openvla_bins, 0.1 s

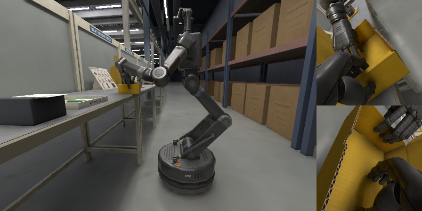R -261 -135 1304, -20 96 20, -18 17 -97, 60, tips 13 11 124, 19 86 125, 4 86 125, -13 87 122, -28 89 109. L -233 -139 1141, 1 93 36, 1 36 -93, 4, tips 18 -46 119, 25 -66 124, 3 -65 121, -15 -71 122, -31 -63 110. Base. Camera 938, -2 -98 -18

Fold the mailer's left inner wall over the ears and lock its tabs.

128 128 128 128 128 128 164 128 128 128 128 128 128 128 128 128 128 128 128 128 128 128 128 128 128 119 128 127 0 128 128 128 128 128 128 128 128 128 128 128 128 128 128 128 128 128 128
